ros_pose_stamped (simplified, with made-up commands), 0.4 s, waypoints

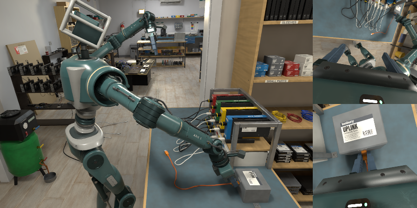R 376 -679 874, 42 -30 -86, -58 -81 0, 14. L 453 10 1329, -9 -43 -90, -58 -71 40, 110. Base. Camera -247 -1049 1514, 51 77 -39, 83 -56 -3
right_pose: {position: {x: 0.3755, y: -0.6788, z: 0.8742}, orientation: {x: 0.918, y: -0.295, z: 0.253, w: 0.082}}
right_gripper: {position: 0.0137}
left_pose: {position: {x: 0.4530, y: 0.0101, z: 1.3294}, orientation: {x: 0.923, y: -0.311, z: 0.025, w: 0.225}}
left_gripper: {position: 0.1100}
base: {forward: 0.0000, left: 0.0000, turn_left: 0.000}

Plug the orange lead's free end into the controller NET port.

right_pose: {position: {x: 0.3748, y: -0.6776, z: 0.8741}, orientation: {x: 0.918, y: -0.295, z: 0.253, w: 0.081}}
right_gripper: {position: 0.0237}
left_pose: {position: {x: 0.4529, y: 0.0104, z: 1.3293}, orientation: {x: 0.923, y: -0.311, z: 0.025, w: 0.225}}
base: {forward: 0.0000, left: 0.0001, turn_left: 0.000}
